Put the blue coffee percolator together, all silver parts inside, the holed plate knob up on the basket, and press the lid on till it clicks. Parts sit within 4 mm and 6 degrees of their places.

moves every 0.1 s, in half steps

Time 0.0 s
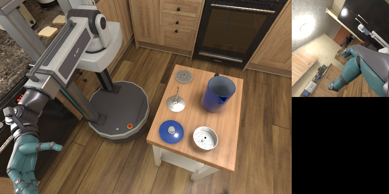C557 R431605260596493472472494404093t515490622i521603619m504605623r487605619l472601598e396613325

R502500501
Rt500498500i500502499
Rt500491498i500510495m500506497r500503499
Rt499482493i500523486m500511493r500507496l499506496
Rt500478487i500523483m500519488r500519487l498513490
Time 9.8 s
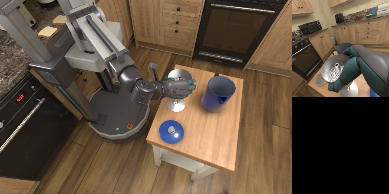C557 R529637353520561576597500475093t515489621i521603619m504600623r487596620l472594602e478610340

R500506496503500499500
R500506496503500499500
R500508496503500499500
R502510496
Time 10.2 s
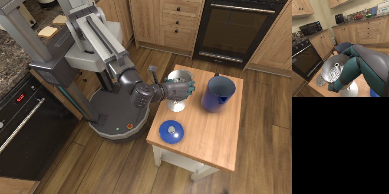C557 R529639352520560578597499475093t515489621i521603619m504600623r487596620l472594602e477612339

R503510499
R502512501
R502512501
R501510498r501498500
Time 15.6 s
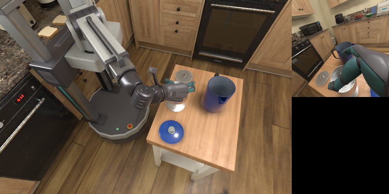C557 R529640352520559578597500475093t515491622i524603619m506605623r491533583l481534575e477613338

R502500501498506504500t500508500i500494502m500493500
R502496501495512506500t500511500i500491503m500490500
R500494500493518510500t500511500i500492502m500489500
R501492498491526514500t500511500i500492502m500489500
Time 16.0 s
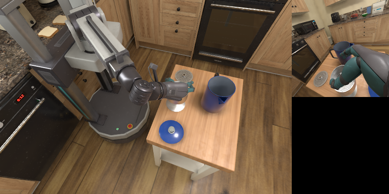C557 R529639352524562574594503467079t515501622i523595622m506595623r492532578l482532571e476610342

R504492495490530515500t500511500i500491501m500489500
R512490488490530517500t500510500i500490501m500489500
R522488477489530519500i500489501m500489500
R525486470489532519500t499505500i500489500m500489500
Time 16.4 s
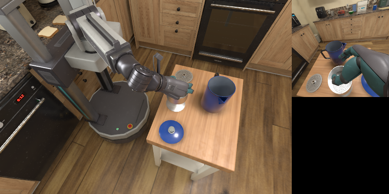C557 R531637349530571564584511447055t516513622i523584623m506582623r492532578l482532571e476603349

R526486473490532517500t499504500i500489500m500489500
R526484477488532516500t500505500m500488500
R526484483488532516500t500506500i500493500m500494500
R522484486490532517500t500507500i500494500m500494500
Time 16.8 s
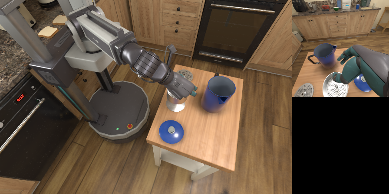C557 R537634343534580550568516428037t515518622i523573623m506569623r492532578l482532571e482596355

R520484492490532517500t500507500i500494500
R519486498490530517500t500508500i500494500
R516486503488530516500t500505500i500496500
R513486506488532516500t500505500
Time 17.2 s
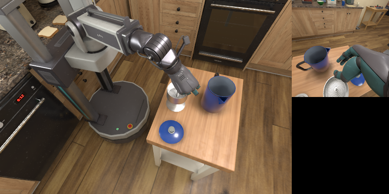C557 R540631342534587535547517414024t515527622i523566623m506566623r492532578l482532571e489590363

R508488511490532517500t500503499i500498499m500498499l500500499
R504492515489530519500t500503500i501500500m500499500l500501500
R500494518489530519500
R496494518490532517500i500501500
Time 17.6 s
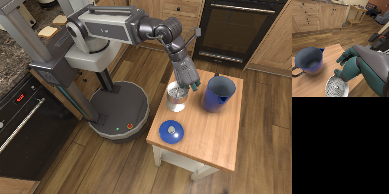C557 R540629344528594520524513404020t515530622i524565623m506565623r492531578l482532570e496586374

R491498520490532517500
R486500520489530519500
R481502522489530519500
R476502522491532518500
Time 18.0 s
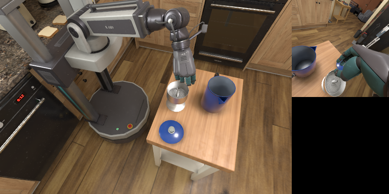C557 R537629348520598506500507400020t515530622i524565623m506565623r492531578l482533571e502585383

R473504520491532518500
R473504518491530518500
R476504517491530520500
R484508515491532520500
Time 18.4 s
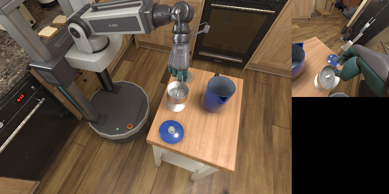C557 R530629352508600496477498403020t515530622i524565623m506565623r492531578l482533571e507586391

R497514510489532519500
R504534506492526516500
R504566502497516512500
R502572501499508506500
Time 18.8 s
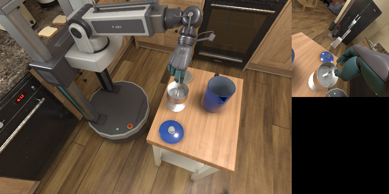C557 R530636354496599489460488409020t515530622i524565623m506565623r492531578l482533571e516594393

R501554498
R501530498
R501512498
hold
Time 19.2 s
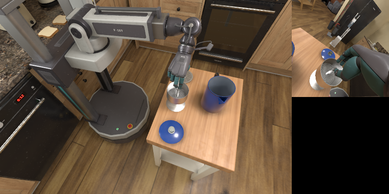C557 R530644354495599489459488410020t515530622i524565623m506565623r492531578l482533571e516600393

hold
R501506498
R501514498
R501524498499500497500
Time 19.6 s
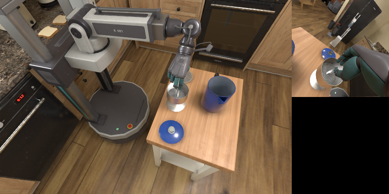C557 R530646353495599489459488410020t515530622i524565623m506565623r492531578l482533571e516601393

R502530496
R499526497500500500500
R501518498
R501510498
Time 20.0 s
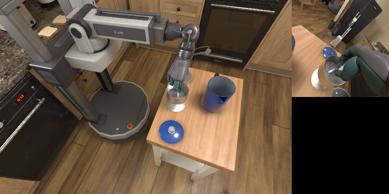C557 R529651353495599489459488410020t515530622i524565623m506565623r492531578l482533571e516605393

hold
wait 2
Rt500504499i500498500m500496499
Rt500506500i500497500m500494500
Ri500497500
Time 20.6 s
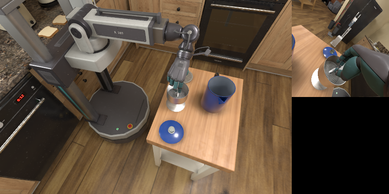C557 R529651353495599489459488410015t515533622i524564623m506562623r492531578l482533571e516606393

Rt500504500i500496500m500495500
Rt500504500i500496500m500494500
Rt500504500i500496499m500494500
Rt500504500i500496499m500495500
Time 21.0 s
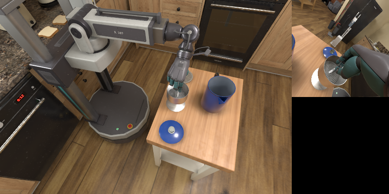C557 R529651353495599489459488410005t515537622i524559622m506556624r492531578l482533571e516606393

Rt500500499i500496499m500500499
Ri500501500
hold
hold
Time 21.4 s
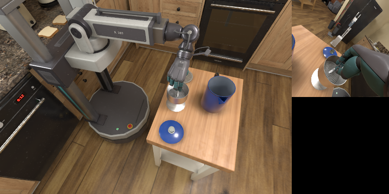C557 R529651353495599489459488410005t516537622i524558622m506556623r492531578l482533571e516606393

hold
Rt499500500i500501500
hold
hold
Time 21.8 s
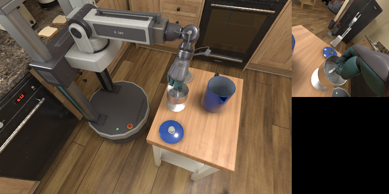C557 R529651353495599489459488410006t515537622i524559622m506556623r492531578l482533571e516606393

Ri500501501
Rt500502499i500504501m500499499l501500500
Rt501505499i500503501m500497499r500499497l501499498
Rm500498499r500499496l501499496
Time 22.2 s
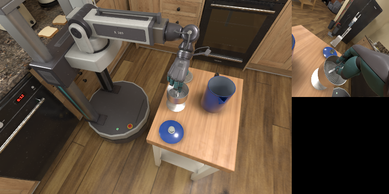C557 R529651353495599489459488410006t515538621i524562623m506556623r492531577l482532569e516606393

Rt500504499m500497499r500499496
Ri500499500r500499496l501499496
Rm500496499r500499496
Rr500499496l501500498
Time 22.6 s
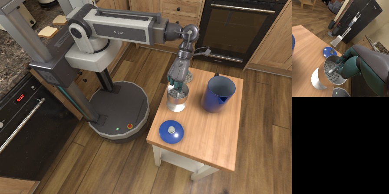C557 R529651353495599489459488410005t516539621i524562623m506556623r492530572l482531565e516606393

hold
R503498499t499504499i500499500
R503492499
R501482498
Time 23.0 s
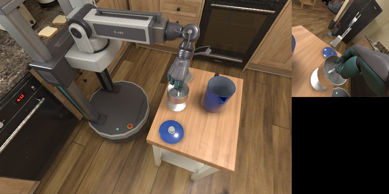C557 R530650353495599489459488410005t516539622i524561623m506555623r492529571l483531564e516605393

R500468500500498500500
R501454498500496500500
R503438499500494500500
R504420497500492500500
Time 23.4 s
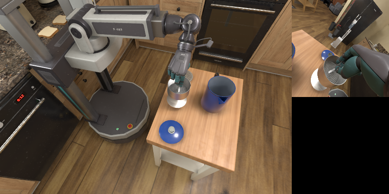C557 R530639353496599489462488408004t516539622i524561623m506556623r492529571l483531564e515598393

R510410498500492500500
R517404497500490500500t499505498i500499499m500495498r500500498l501500499
R529404499500488500500i500499500r500500497
R546412497499488502500l501500498
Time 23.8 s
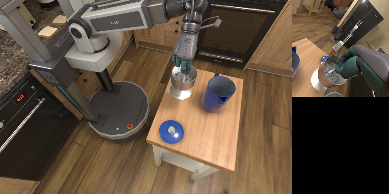C557 R534619353497599489469488406004t516539622i524560622m507555623r492529570l483531563e517581393

R563426497499488502500r499500497
R580442496500488500500
R590460497500488500500
R599474496500488500500
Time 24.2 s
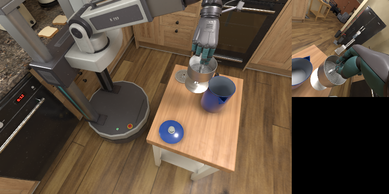C557 R551607353497599488477488403004t516539622i524560622m507555623r492529568l483531561e530570393

R602488495500488500500
R597498496501490498500
R584502496499492497500
R568506497499494497500
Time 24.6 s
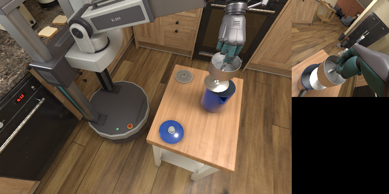C557 R570607352498599488484488402004t516539622i524560622m507555623r492529568l483531561e547568392

R548506496500496500500
R532506498500496500500
R519504498
hold
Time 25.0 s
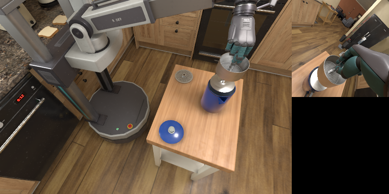C557 R576608352498599488486488402004t516539622i524560622m507555623r492529568l483531561e554569391

R503502499
hold
hold
hold
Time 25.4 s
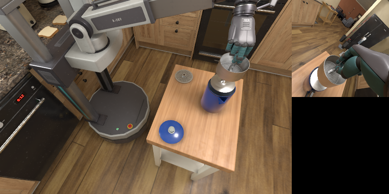C557 R576608352498599488486488402004t516539622i524560622m507555623r492529568l483531561e554569392

hold
hold
R499498497
hold
